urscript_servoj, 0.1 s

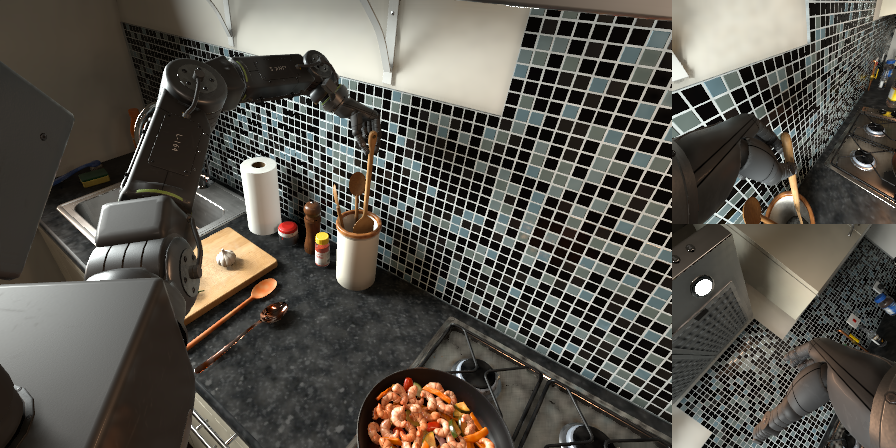R joints 32 22 -3 114 -109 50 -108, 555 -113 505, 11 98 15, 99 -12 4, 81, tips 13 -10 103, 18 89 104, 3 90 105, -11 90 102, -24 88 86. L joints 8 113 -34 57 -12 63 149, 401 656 420, 17 -46 -87, -96 -29 -3, 1, tips 13 -31 105, 14 -51 107, 6 -37 55, -8 -35 50, -18 -34 46. Torso joints 925. Camera 255 -126 785, 8 81 -59, 100 -8 2
servoj([0.5608, 0.3783, -0.0503, 1.9943, -1.9067, 0.8660, -1.8932]) # right
rq_move(0) # right
set_thumb([0.013, -0.010, 0.103]) # right
set_index([0.018, 0.089, 0.104]) # right
set_middle([0.003, 0.090, 0.105]) # right
set_ring([-0.011, 0.090, 0.102]) # right
set_little([-0.024, 0.088, 0.086]) # right
servoj([0.1312, 1.9771, -0.5850, 0.9900, -0.2029, 1.0988, 2.5989]) # left
rq_move(252) # left
set_thumb([0.013, -0.031, 0.105]) # left
set_index([0.014, -0.051, 0.107]) # left
set_middle([0.006, -0.037, 0.055]) # left
set_ring([-0.008, -0.035, 0.050]) # left
set_little([-0.018, -0.034, 0.046]) # left
set_torso([0.925])

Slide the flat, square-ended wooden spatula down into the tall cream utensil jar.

servoj([0.5613, 0.3780, -0.0506, 1.9929, -1.9071, 0.8656, -1.8936]) # right
servoj([0.1781, 1.9057, -0.6774, 1.0440, -0.2033, 1.0023, 2.5310]) # left
rq_move(255) # left
set_thumb([0.013, -0.040, 0.103]) # left
set_index([0.015, -0.042, 0.104]) # left
set_ring([-0.008, -0.035, 0.049]) # left
